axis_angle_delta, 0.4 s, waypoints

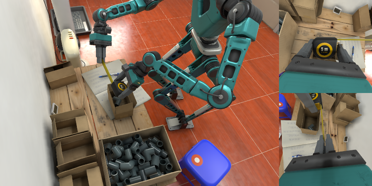R 577 93 219, 8 73 -67, 83 32 45, 9. L 504 247 193, 63 6 -78, 13 -99 4, 77. Camera 570 789 918, -17 -56 -81, -98 17 9

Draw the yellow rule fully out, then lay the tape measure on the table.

right position: 2.0 -5.9 1.0; rotation: 0.59 -0.71 -0.38 0.7; gripper: 0.0
left position: -0.3 -0.2 -0.2; rotation: 0.24 0.18 -0.95 2.1; gripper: 6.6
